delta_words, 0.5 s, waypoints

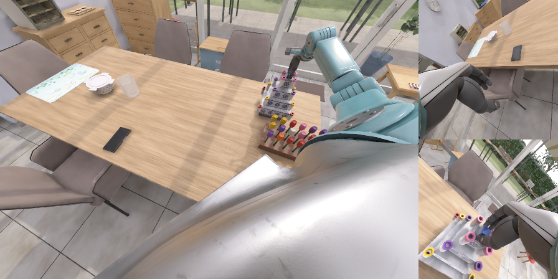R 410 415 662, 1 100 1, 34 -1 94, 21, tips 15 29 124, 21 65 125, 4 66 125. L -543 352 13, 0 100 0, 48 0 -88, 41, tips 15 -19 124, 21 -75 126, 4 -75 125. Base. Head -34 57. Camera 671, 0 84 54, 100 0 0

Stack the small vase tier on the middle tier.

R down 9 near 1 tipnear 1 close 15t501507498i500495498m500498499 L right 0 close 1t500500500i500499500m500499500 B500500500 E500500
